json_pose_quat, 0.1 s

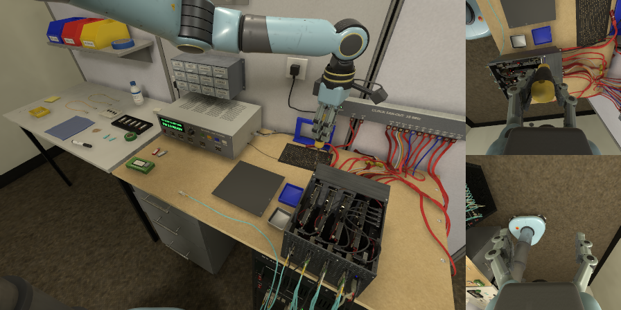R 507 -241 1056, -6 0 -100, 0 -100 0, 104. L 362 674 1056, 1 0 -100, 22 97 0, 32. Camera 423 132 1419, -42 63 -65, 86 51 -6
{"right": {"position": [0.507, -0.241, 1.056], "rotation": [0.001, 1.000, 0.000, -0.028], "gripper": 0.104}, "left": {"position": [0.362, 0.674, 1.056], "rotation": [0.003, 0.112, 0.994, 0.001], "gripper": 0.032}}

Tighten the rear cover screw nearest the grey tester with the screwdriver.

{"left": {"position": [0.363, 0.675, 1.056], "rotation": [0.003, -0.040, 0.999, 0.002], "gripper": 0.000}}
